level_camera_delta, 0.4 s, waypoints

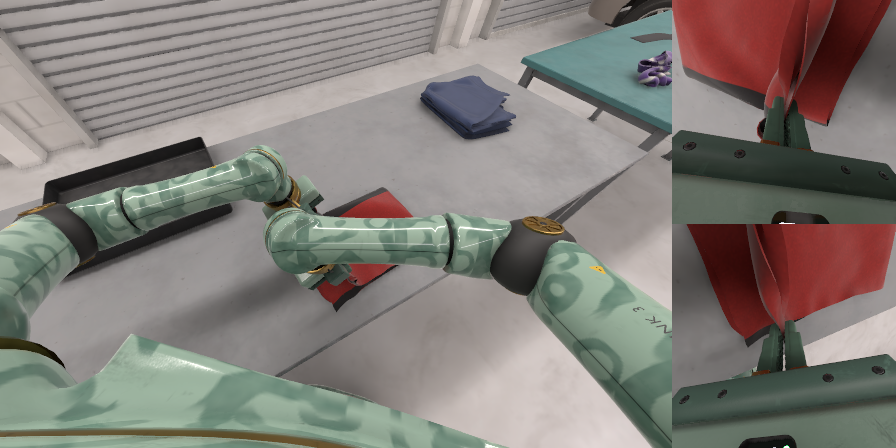R 15 492 238, 34 91 23, 78 -41 48, 5. L -52 493 359, 35 92 19, -79 40 -47, 4. Base. Head 14 54. Camera 1378, 0 81 58, 100 0 0

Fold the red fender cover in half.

R488542492502498497502 L486542492502498496496 B501500500
